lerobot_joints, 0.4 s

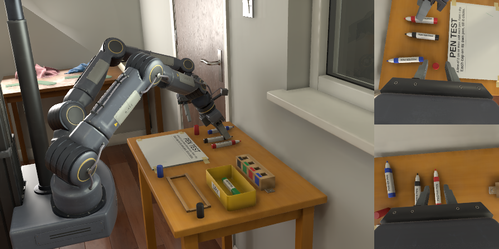R joints -37 65 -4 62 -42 45 57, 627 118 52, 49 1 -87, 3 -100 0, 36. L joints 30 45 23 65 -4 75 -101, 567 287 73, 0 -53 -85, -100 0 0, 44. Torso joints 411. Base. Camera 86 -1306 645, 25 91 -34, 96 -29 -6
{"right_j1.pos": -36.9, "right_j2.pos": 65.0, "right_j3.pos": -3.8, "right_j4.pos": 62.3, "right_j5.pos": -41.5, "right_j6.pos": 45.2, "right_j7.pos": 56.8, "right_grip.pos": 33, "left_j1.pos": 29.5, "left_j2.pos": 45.3, "left_j3.pos": 22.5, "left_j4.pos": 64.7, "left_j5.pos": -4.2, "left_j6.pos": 75.1, "left_j7.pos": -101.4, "left_grip.pos": 40, "t1.pos": 411.0, "forward.pos": 0.0, "left.pos": 0.0, "turn_left.pos": 0.0}

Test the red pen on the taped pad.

{"right_j1.pos": -36.8, "right_j2.pos": 65.9, "right_j3.pos": -4.2, "right_j4.pos": 62.7, "right_j5.pos": -41.8, "right_j6.pos": 43.6, "right_j7.pos": 57.5, "right_grip.pos": 33, "left_j1.pos": 29.8, "left_j2.pos": 46.1, "left_j3.pos": 22.3, "left_j4.pos": 65.0, "left_j5.pos": -4.5, "left_j6.pos": 74.0, "left_j7.pos": -101.9, "left_grip.pos": 40, "t1.pos": 411.0, "forward.pos": 0.0, "left.pos": 0.0, "turn_left.pos": 0.0}
